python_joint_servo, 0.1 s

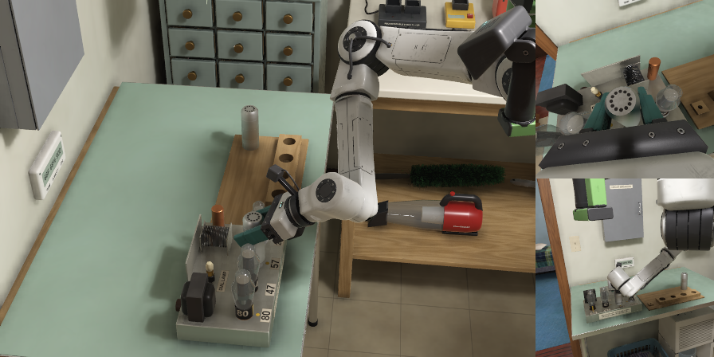R joints 53 81 -135 122 3 -85 -57, 841 -62 131, 74 -33 -59, -41 -91 0, 46. Torso joints 569. Base. Camera 943 1233 1270, -9 -79 -61, -99 12 -1
arm.servo_j([0.932, 1.406, -2.349, 2.129, 0.057, -1.477, -0.990])
arm.gripper.move(0.046)
torso.move(0.569)
base.move(0.000, 0.000, 0.000)

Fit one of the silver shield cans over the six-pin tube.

arm.servo_j([0.929, 1.393, -2.359, 2.111, 0.045, -1.470, -0.985])
arm.gripper.move(0.036)
